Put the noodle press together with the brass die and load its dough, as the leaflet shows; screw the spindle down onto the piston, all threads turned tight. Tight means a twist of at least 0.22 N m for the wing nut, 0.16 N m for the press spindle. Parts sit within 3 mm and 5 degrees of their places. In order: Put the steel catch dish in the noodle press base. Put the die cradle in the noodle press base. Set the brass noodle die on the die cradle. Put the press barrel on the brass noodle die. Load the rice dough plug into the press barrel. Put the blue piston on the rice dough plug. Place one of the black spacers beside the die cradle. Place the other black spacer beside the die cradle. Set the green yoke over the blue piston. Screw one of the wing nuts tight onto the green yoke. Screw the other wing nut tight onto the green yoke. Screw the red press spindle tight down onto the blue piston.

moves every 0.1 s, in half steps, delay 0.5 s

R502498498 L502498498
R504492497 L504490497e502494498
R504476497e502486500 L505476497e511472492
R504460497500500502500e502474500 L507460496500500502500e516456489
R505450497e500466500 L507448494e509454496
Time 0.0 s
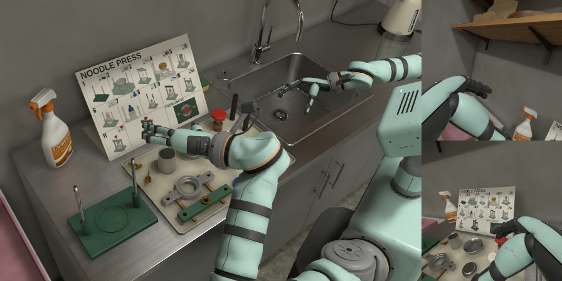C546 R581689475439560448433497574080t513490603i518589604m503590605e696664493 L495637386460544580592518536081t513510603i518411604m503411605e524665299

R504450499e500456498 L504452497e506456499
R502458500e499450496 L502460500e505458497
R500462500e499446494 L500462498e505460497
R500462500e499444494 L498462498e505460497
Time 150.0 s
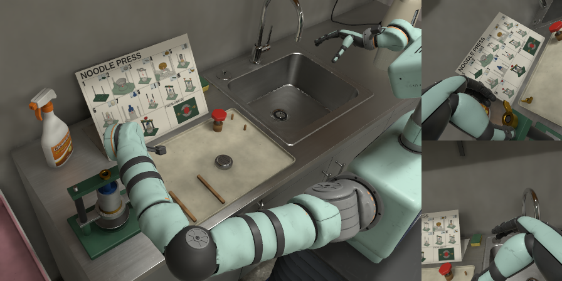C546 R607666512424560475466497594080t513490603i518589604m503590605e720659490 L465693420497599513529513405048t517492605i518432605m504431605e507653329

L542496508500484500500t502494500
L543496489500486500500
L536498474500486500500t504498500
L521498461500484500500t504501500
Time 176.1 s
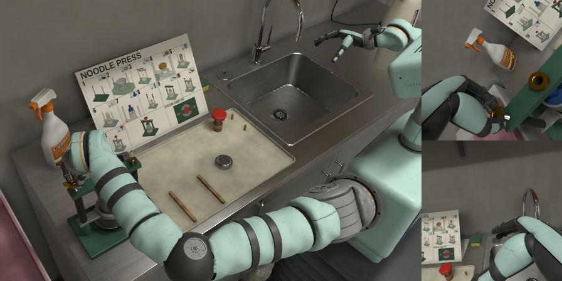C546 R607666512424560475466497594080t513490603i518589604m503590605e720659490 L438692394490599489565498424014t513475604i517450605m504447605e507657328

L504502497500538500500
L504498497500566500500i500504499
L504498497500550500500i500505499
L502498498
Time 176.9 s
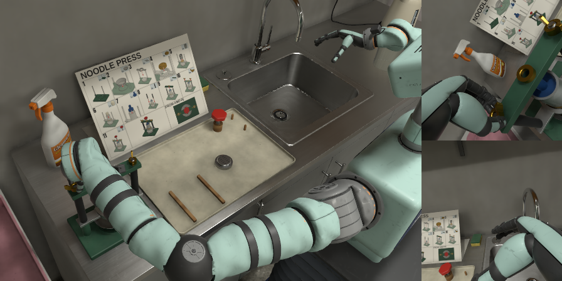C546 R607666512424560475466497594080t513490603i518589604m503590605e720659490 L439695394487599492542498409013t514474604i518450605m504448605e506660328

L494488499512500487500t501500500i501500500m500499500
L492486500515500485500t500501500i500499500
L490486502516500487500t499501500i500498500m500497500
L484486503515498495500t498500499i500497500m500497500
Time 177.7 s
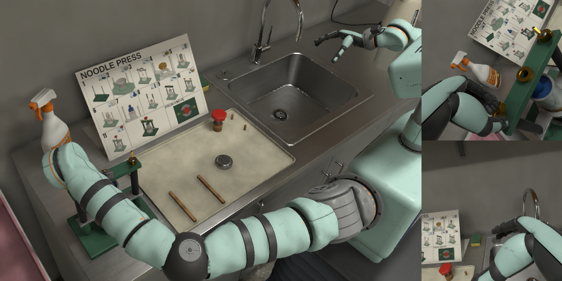C546 R607666512424560475466497594080t513490603i518589604m503590605e720659490 L438694394496600502535503406017t517478605i518450605m503447605e505663332

L483498536502488502500
L502496538500488502500t497501499i500498500
L519496535500488502500t499498500
L535494521500486502500t501497500
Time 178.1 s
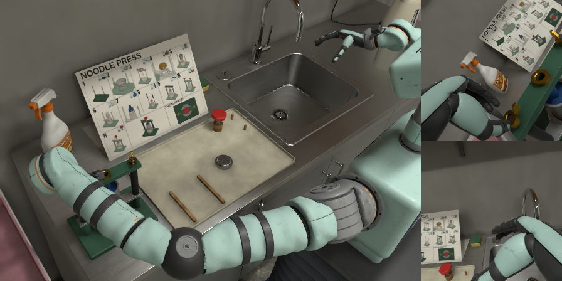C546 R607666512424560475466497594080t513490603i518589604m503590605e720659490 L432692396496599510540511409035t516487605i518440605m503439605e503665337

L544494505500486500500t503496500
L542496487502488500500t505496501
L535498472502488500500t507497501e520470449
L519498461500488500500t507499501e520470457
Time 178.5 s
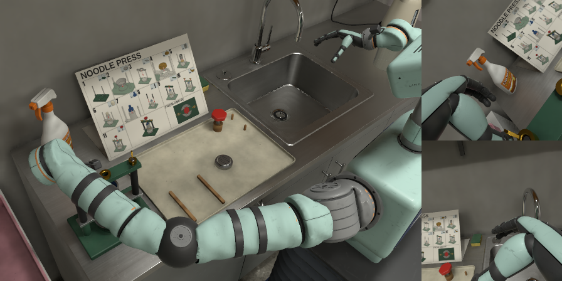C546 R606666512424560475466497594080t513490603i518589604m503590605e720659490 L429693403495599511547512412053t509497604i518431605m503431605e502665341

L501498455500488500500t504501501e513482473
L484498460500488498500t502502500
L469498468500488498500t500503500
L462498483500490500500t498503500
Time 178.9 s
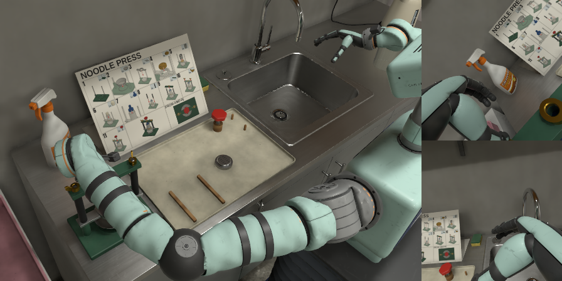C546 R607666512424560475466497594080t513490603i518589604m503590605e720659490 L437692404492599511556513418046t509490604i518431605m503431605e506660329

L461498498500490502500t496503500
L464498512500488502500t495501500
L472498524500488500500t495498500
L486498533500488500500t496496500
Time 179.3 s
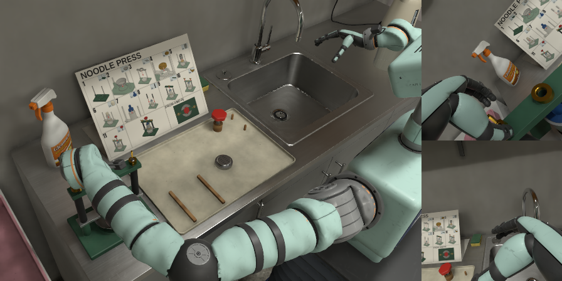C546 R607666512424560475466497594080t513490603i518589604m503590605e720659490 L436693396492599510564513424046t517489604i518431605m503431605e508658325

L502496538500486502500t497495500
L521496534500488502500t500494500
L535494523500488502500t502494500
L544496505500488502500
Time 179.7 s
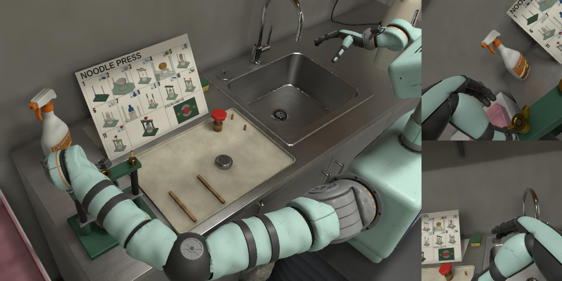C546 R607666512424560475466497594080t513490603i518589604m503590605e720659490 L429693395491599510569513429052t515496604i518431605m503431605e505661331

L544496487500488500500t505498501
L533496471500488500500
L518498459500488500500t504503501
L501498457500488498500t502505500
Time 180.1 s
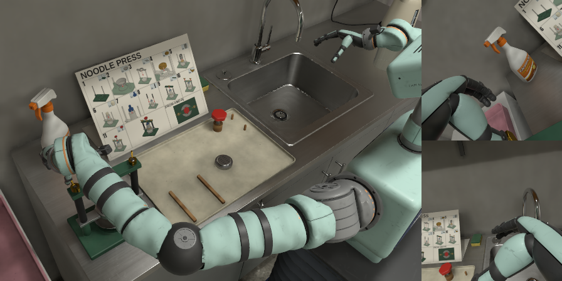C546 R606666512424560475466497594080t513490603i518589604m503590605e720659490 L428693403491599509576513436049t508493604i518431605m503431605e504661335

L485498458500488498500t501506500
L473500467500488500500t499505500
L465498481500488500500t497504500
L462498496500488500500t495503499
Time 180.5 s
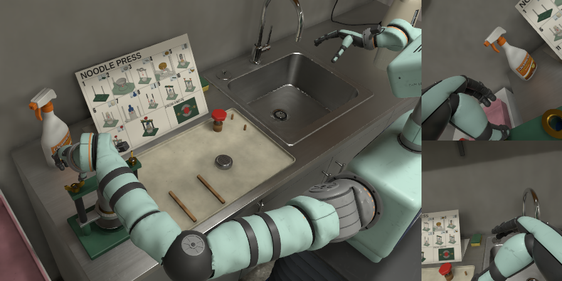C546 R607666512424560475466497594080t513490603i518589604m503590605e720659490 L436693400489599507582514444042t513486605i518431605m503431605e508655326

L463498510500488500500t494500499
L472498524500488502500t495497499
L485498536498488502500t497494500
L504496538498488502500t499493500
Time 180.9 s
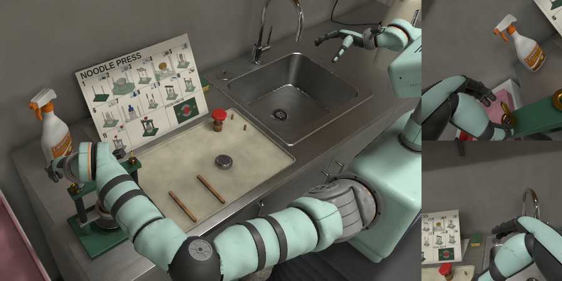C546 R607666512424560475466497594080t513490603i518589604m503590605e720659490 L433693393489599507586513451047t518491605i518431605m503431605e509655324

L522496536500488502500t501493501
L537496523500488502500t503494501
L544496507500488500500t505497501
L542496487500488500500t506500500
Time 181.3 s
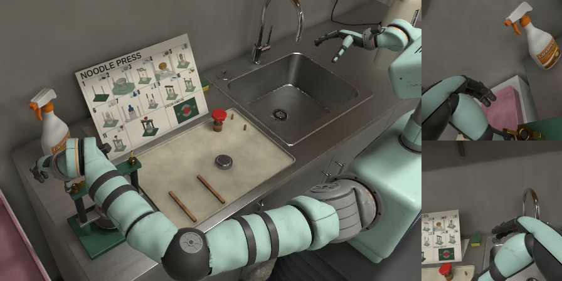C546 R607666512424560475466497594080t513490603i518589604m503590605e720659490 L425693396489599505591512461052t510496604i518431605m503431605e504659334

L535498470500488500500t505503500
L520498459500488500500t503505500
L505498456500488500500t501506500
L488498460502488498500t499506500
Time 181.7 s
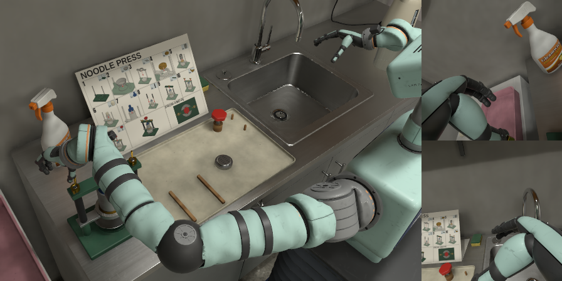C546 R606666512424560475466497594080t513490603i518589604m503590605e720659490 L429693401488599504594513468044t508488604i518431605m503431605e504659335

L475498466500488498500t497505500
L467498478498488500500t495504500
L462498492500488500500t495501500
L463498510500488500500t495498500
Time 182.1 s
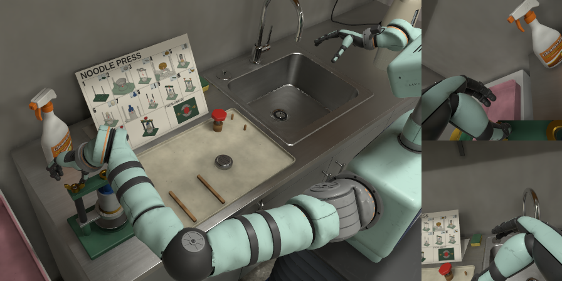C546 R607666512424560475466497594080t513490603i518589604m503590605e720659490 L435693396487599503596514477043t515486604i518431605m503431605e507656328

L472498524500488502500t496495500
L487498535500488502500t499493500
L504496540500488502500t501493500
L521496534500488502500t504494501
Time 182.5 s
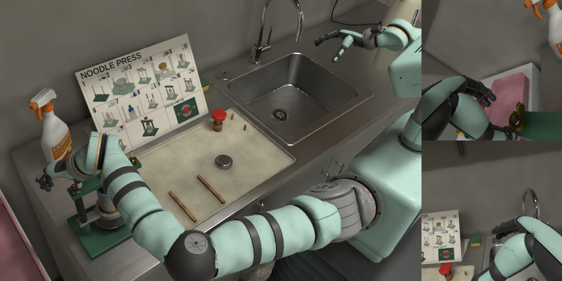C546 R607666512424560475466497594080t513490603i518589604m503590605e720659490 L431693390487599501598513487051t516495604i518431605m503431605e507656328

L538498525500488502500t505496501
L546496505500488500500t505499501
L544496487500488500500t504501500
L535498470500488500500t503503500
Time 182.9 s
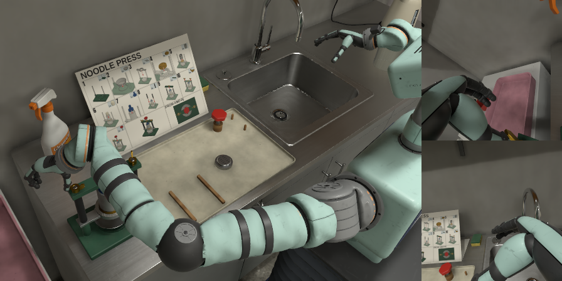C546 R607666512424560475466497594080t513490603i518589604m503590605e720659490 L424694395488599501599512497050t508494604i518431605m503431605e502660339

L523498461500488500500t501505500
L506496458500488498500t500506500
L489498457500488498500t498505500
L477498466500488500500t496504500
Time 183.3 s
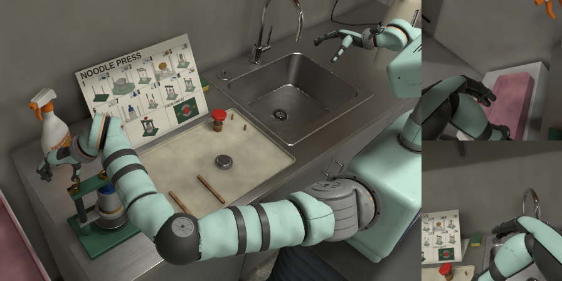C546 R607666512424560475466497594080t513490603i518589604m503590605e720659490 L432694398487599500599513506042t513486605i518431605m503431605e503659337

L468498476498488500500t494502499
L464498493498488500500t494499499
L465498509500488500500t496496500
L475498519500490500500t498494500
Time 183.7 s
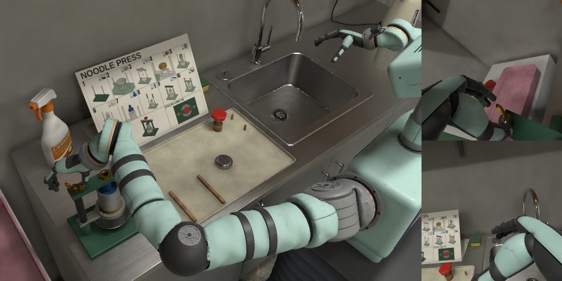C546 R607666512424560475466497594080t513490603i518589604m503590605e720659490 L435694390487599498598513516046t517490605i518431605m503431605e505657332

L488498521500492502500t501493500
L499492513t503493500
L505490503t505493501
L504492499t507494501
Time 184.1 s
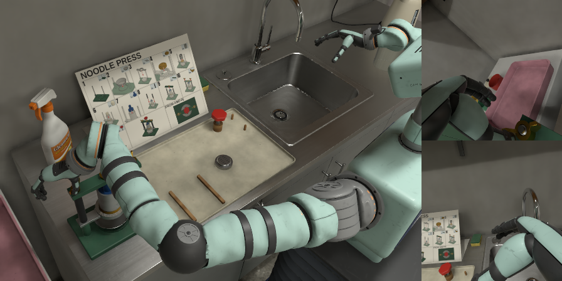C546 R607666512424560475466497594080t513490603i518589604m503590605e720659490 L429694387488599497596513524053t512497604i518431605m503431605e504658335

Lt507497501
L502496502t507498501
Lt508499500
hold
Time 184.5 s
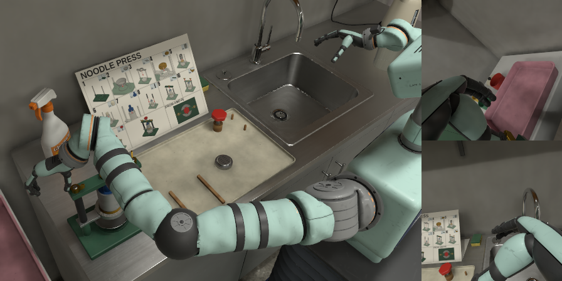C546 R607666512424560475466497594080t513490603i518589604m503590605e720659490 L425694390488599496595512529049t506493603i518431605m503431605e502660342

Lt508500500
L503486504e502488500
L503470504t508501500
L503472504
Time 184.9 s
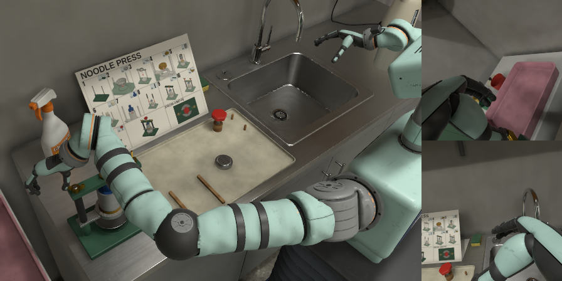C546 R607666512424560475466497594080t513490603i518589604m503590605e720659490 L425693390488599496595513529045t510489604i518431605m503431605e502660342

hold
Lt497501500
Lt495500500
L503496495t495500500
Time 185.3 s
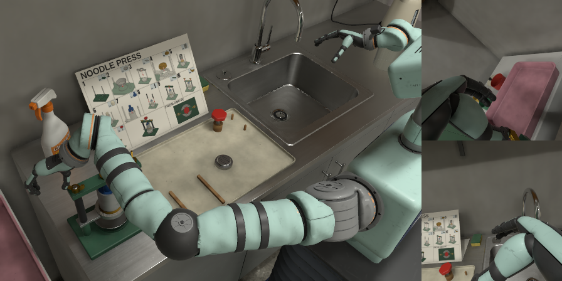C546 R607666511424560475466497594080t513490603i518589604m503590605e720658490 L425692390488599496595513529045t512489604i518431605m503431605e502659342

Lt497500500
L504496499500498500500t498499500
L513498501502490498500t499494500i500504500m500502500
L521498504503484495500t500497500i500503500m500503500
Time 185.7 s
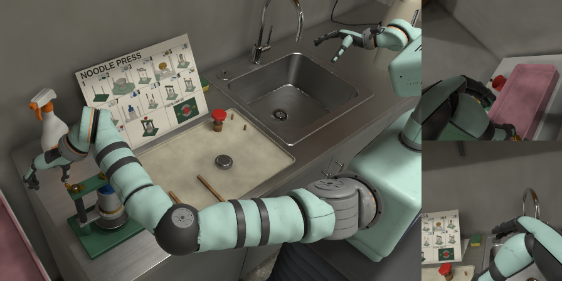C546 R607666512424560475466497594080t513490603i518589604m503590605e720658490 L425689391488599496595513529046t518490604i518431605m503431605e502657342

L525498503503480493500t500494500i500504500m500502500
L529500504502476491500t500501500i500501500
L529498504504476491500t500497500i500504500m500505500
L529498502505476493500t500493499i500505499m500503500
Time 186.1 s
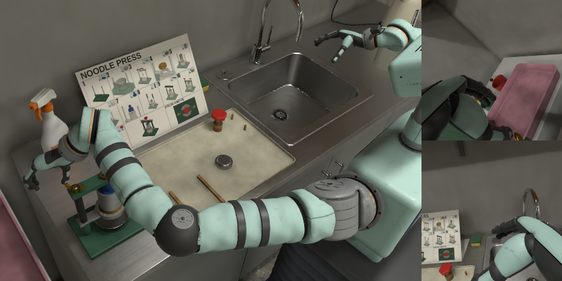C546 R607666512424560475466497594080t513490603i518589604m503590605e720658490 L426689390488599496595513530046t513490604i518431605m503431605e502657342

L527500503503478493500t500501500i500501500m500500501
L521498504503482493500t500497500i500504500m500503500
L515498501503488495500t500495500i500504500
L512502500502492498500t500501500i500501500m500501500
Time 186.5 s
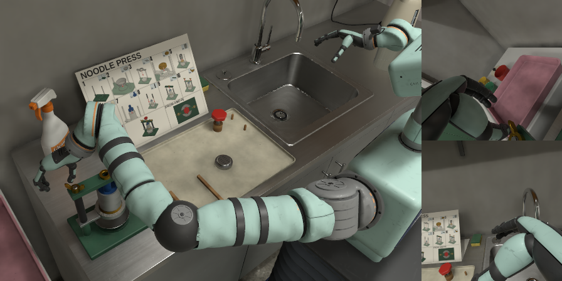C546 R607666512424560475466497594080t513490603i518589604m503590605e720658490 L431689391493600497589507544038t513485604i518435605m503434605e501657344

L508508498500496498500t500498500i500502500m500504500
L502516498t501492498i500506499m500504499
L502520498t500501500i500501500m500501500
L502520498500512500500t500498500i500502500m500503500
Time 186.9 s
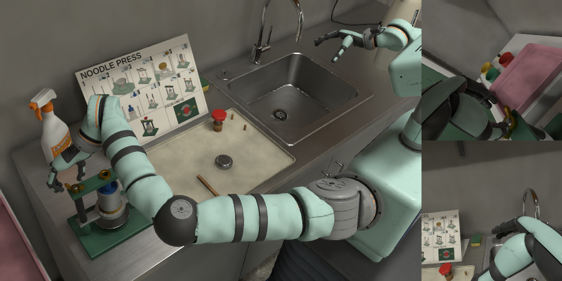C546 R607666512424560475466497594080t513490603i518589604m503590605e720658490 L437690393499600500580501560032t513483604i518439605m503437605e501656347

L501510496500550500500t500496500i500503500m500502500
L501500496502584500500t501484496i499510497m500506498
L501496494502596500500t502477492i499515495m500507497
L499496494500598500500t500483495i500512497m500505499
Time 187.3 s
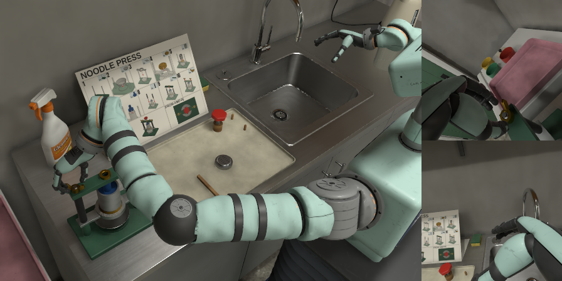C546 R607666512424560475466497594080t513490603i518589604m503590605e720658490 L438693393500600500579500562022t513477604i518444605m503441605e501657347

L497496496500600500500t498488496i501509498
L496496499502600500500t495491498i501508498m500500501
L496496501502600500500t493494499i501507499
L496496503502600502500t490497499i501506499m500499501
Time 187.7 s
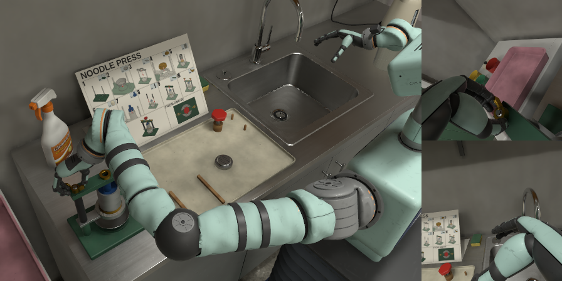C546 R607666512424560474466497594080t513490603i518589604m503590605e720658490 L438696393501600500598499522017t516475604i517445605m503445604e504658334

L498496502502600502500t489498499i501505499
L501496504502592500500t490499500i502502500m500497501
L503496504500570500500t488501501i502501500
L505496503500546502500i503502500m500499500
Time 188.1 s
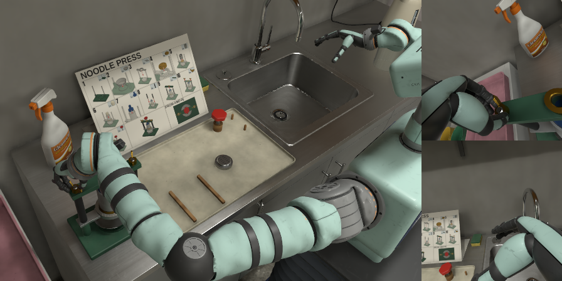C546 R607666511424560475466497594080t513490603i518589604m503590605e720658490 L437695392501600499591499458014t521473603i517445605m503449604e507657327

L508498500498524502500t484503501i503499500m500499500
L508500500i503498500
hold
hold
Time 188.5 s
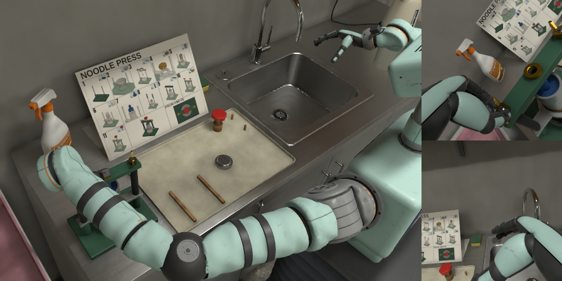C546 R606666512424560475466497594080t513490603i518589604m503590605e720658490 L436695392501600500540500408013t527473603i515446605m503447604e504664333

L508500500496462499500t488505502i503498501m500499500
L510500500498420498500t488506502i503497501m500498500
L512500498498414500500t489509501i502491501m500493500
L508496498500426500500t493510501i501490501m500492501
